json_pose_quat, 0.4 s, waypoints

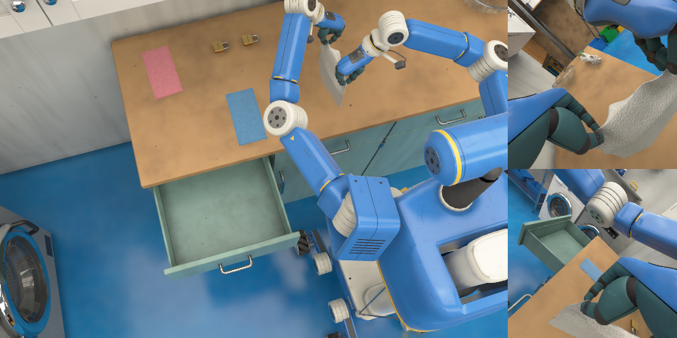R 509 67 1053, 0 0 -100, 0 100 0, 0, tips 15 38 123, 17 53 124, 7 45 63. L 661 66 1052, 0 0 -100, 0 100 0, 0, tips 15 -38 124, 17 -54 125, 7 -45 63. Base. Camera -118 545 2302, 33 -10 -94, -29 -96 0
{"right": {"position": [0.509, 0.067, 1.053], "rotation": [0.002, 0.000, -1.000, 0.000], "gripper": 0.000, "thumb": [0.015, 0.038, 0.123], "index": [0.017, 0.053, 0.124], "middle": [0.007, 0.045, 0.063]}, "left": {"position": [0.661, 0.066, 1.052], "rotation": [0.001, 0.001, 1.000, 0.001], "gripper": 0.000, "thumb": [0.015, -0.038, 0.124], "index": [0.017, -0.054, 0.125], "middle": [0.007, -0.045, 0.063]}, "base": [0.000, 0.000, 0.000]}

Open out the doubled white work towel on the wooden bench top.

{"right": {"position": [0.509, 0.066, 1.053], "thumb": [0.016, 0.042, 0.122], "index": [0.018, 0.048, 0.123]}, "left": {"thumb": [0.016, -0.045, 0.122], "index": [0.018, -0.048, 0.122]}}
